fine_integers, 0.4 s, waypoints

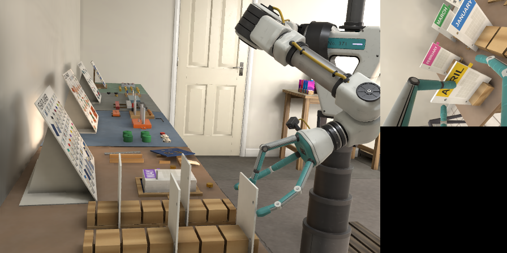R 662 -25 951, 63 -63 -46, -33 32 -89, 113, tips 0 23 184, 72 42 199, -72 41 200. Base. Camera 1400 330 1222, -82 -54 -19, -56 82 6
66211,-2508,95101,-9230,22000,-13455,11338,0,2340,18393,7209,4155,19921,-7158,4134,19979,0,0,0

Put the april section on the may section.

66222,-2501,95080,-9246,21992,-13442,10030,0,2301,18428,6109,3555,20121,-6058,3534,20179,4,-2,-1
